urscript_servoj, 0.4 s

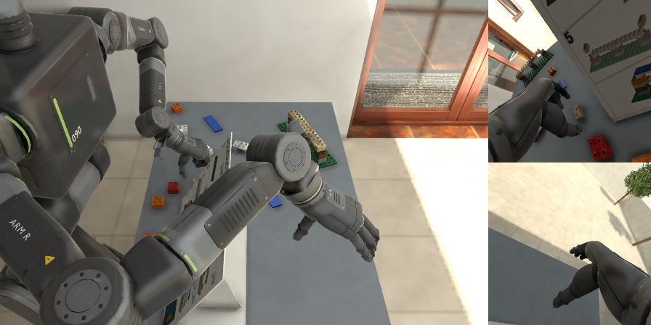R joints 86 37 -80 95 -124 78 -121, 567 -147 1095, 0 0 -100, 100 0 0, 96, tips 15 -12 123, 21 106 124, 4 106 125, -13 107 122, -28 104 102. L joints 1 65 -69 135 -18 -76 100, 210 255 808, 1 0 -100, -96 -26 -1, 41, tips 15 -8 125, 15 -85 126, 7 -43 74, -10 -40 66, -22 -39 59. Torso joints 383. Base. Camera 478 -599 1688, -11 72 -69, 99 15 0
servoj([1.5047, 0.6433, -1.3954, 1.6550, -2.1615, 1.3590, -2.1194]) # right
rq_move(0) # right
set_thumb([0.015, -0.012, 0.123]) # right
set_index([0.021, 0.106, 0.124]) # right
set_middle([0.004, 0.106, 0.125]) # right
set_ring([-0.013, 0.107, 0.122]) # right
set_little([-0.028, 0.104, 0.102]) # right
servoj([0.0200, 1.1340, -1.2061, 2.3569, -0.3140, -1.3340, 1.7505]) # left
rq_move(147) # left
set_thumb([0.015, -0.008, 0.125]) # left
set_index([0.015, -0.085, 0.126]) # left
set_middle([0.007, -0.043, 0.074]) # left
set_ring([-0.010, -0.040, 0.066]) # left
set_little([-0.022, -0.039, 0.059]) # left
set_torso([0.383])
set_base([0.000, 0.000, 0.0000])

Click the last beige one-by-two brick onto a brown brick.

servoj([1.5064, 0.6432, -1.3946, 1.6548, -2.1596, 1.3607, -2.1202]) # right
servoj([0.0119, 1.1269, -1.2011, 2.3469, -0.3164, -1.3271, 1.7498]) # left
rq_move(151) # left
set_thumb([0.015, -0.009, 0.125]) # left
set_index([0.016, -0.083, 0.125]) # left
set_middle([0.007, -0.043, 0.073]) # left
set_little([-0.021, -0.039, 0.059]) # left
set_torso([0.382])
set_base([0.000, 0.000, 0.0001])
